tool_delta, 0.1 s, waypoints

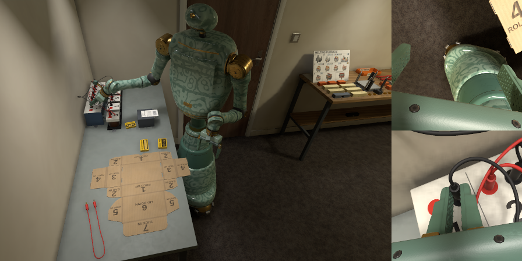R -649 894 1324, -77 64 -2, -3 -1 100, 11. L 120 915 926, -11 98 -16, -84 -1 54, 110. Base. Camera 1036, 4 64 77, 100 -6 0

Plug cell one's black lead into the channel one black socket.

R498500501500500500489 L500500500 B500500500
